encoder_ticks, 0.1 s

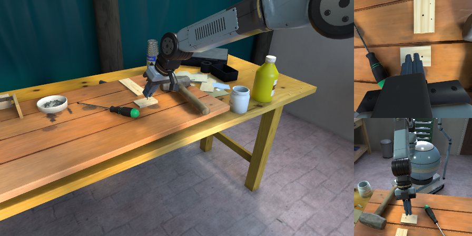R joints -49 62 7 55 5 32 -4, 745 796 46, 21 49 -85, 79 -59 -15, 5. Camera -46 594 437, 85 10 -52, 13 -99 4
1490,2752,2123,2675,2110,2417,1999,5

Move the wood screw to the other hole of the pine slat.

1439,2768,2062,2626,2077,2477,2046,0
